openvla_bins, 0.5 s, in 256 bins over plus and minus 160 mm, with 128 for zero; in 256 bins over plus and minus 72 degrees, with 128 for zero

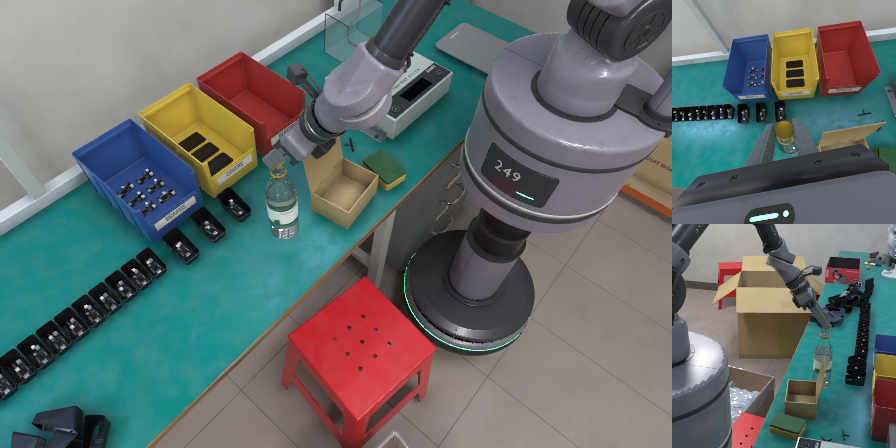R -109 -129 871, -53 19 82, 52 -70 50, 30. Camera 1644, 2 -56 -83

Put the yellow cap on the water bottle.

128 130 130 128 128 128 0
